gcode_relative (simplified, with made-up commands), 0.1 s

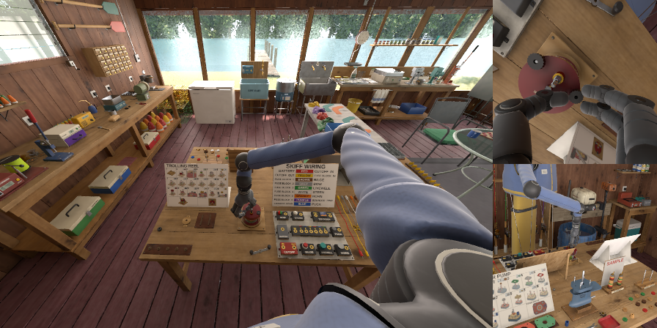R 669 -237 105, 0 0 -100, -27 96 0, 19, tips 0 -21 158, 15 20 160, -15 20 160. Base. Camera 137 -39 934, 72 -28 -63, -37 -93 0

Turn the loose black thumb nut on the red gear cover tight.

G91 G1 X0.8 Y0.3 Z0.1 A-0.1 B-0.2 C9.9 S20.6
